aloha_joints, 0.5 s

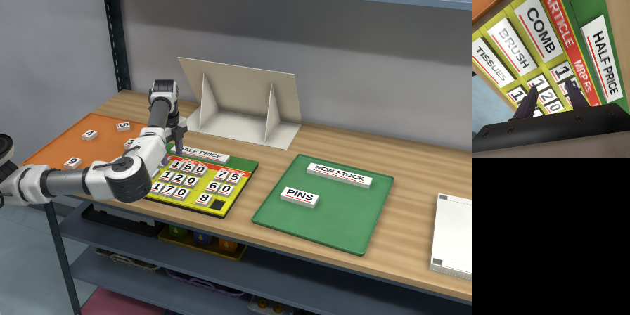R joints 53 98 -81 103 -80 97 -54, 735 -13 957, 1 0 -100, 97 25 0, 54. Torso joints 592. Base. Camera 103 -1171 1801, 51 67 -55, 79 -61 -1
[0.933, 1.710, -1.407, 1.790, -1.403, 1.697, -0.944, 0.49, 0.592, 0.000, 0.000, 0.000]

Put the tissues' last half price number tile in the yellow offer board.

[0.678, 1.746, -1.445, 1.734, -1.383, 1.657, -0.563, 0.49, 0.592, 0.000, 0.000, 0.000]
